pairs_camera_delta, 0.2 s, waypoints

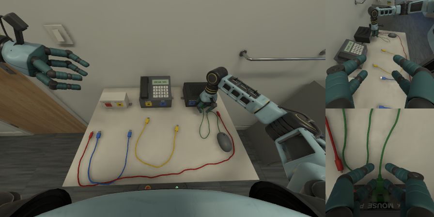R 244 1 651, 0 67 75, -100 2 -1, 20, tips 19 -18 131, 19 18 131, -19 13 130, -19 -12 131. L -249 -101 324, 81 25 53, 16 78 -61, 51, tips 19 33 131, 19 -34 131, -19 -34 131, -19 34 131. Base. Head -2 53. Camera 571, 0 -60 -80

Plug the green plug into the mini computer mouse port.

R: position x=+0 y=-11 z=+8 rotation rx=+0.4 ry=-0.4 rz=-0.7 grip=-1 thumb thumb_x=+0 thumb_y=+0 thumb_z=+0 index index_x=+0 index_y=+0 index_z=+0 middle middle_x=+0 middle_y=-51 middle_z=-53 ring ring_x=+0 ring_y=+51 ring_z=-54 | L: position x=+0 y=+0 z=+0 rotation rx=+0.1 ry=+0.0 rz=+0.0 grip=+1 thumb thumb_x=+0 thumb_y=+0 thumb_z=+0 index index_x=+0 index_y=+0 index_z=+0 middle middle_x=+0 middle_y=+0 middle_z=+0 ring ring_x=+0 ring_y=+0 ring_z=+0 | base forward=+0 left=+0 turn_left=+0.0 | head pan=-0.1 tilt=-0.1
